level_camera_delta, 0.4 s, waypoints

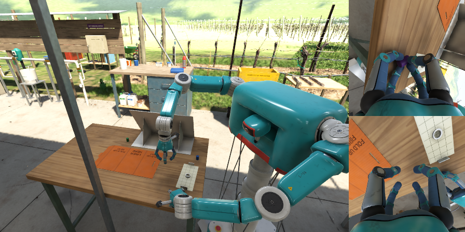R -51 637 705, 0 100 -1, -1 -1 -100, 40, tips 0 -27 123, 27 0 123, 0 27 123, -27 0 123. L 3 741 555, -13 68 72, -79 -51 34, 15, tips 0 11 119, 18 0 122, 0 -18 122, -8 0 118. Base. Camera 762, 0 48 88, 100 1 0

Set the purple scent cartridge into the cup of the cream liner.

R500500500500500500501t500500500i500500500m500500500r500500500 L500494500500500500485t500499500i489500495m500511495r501500500 B500500500
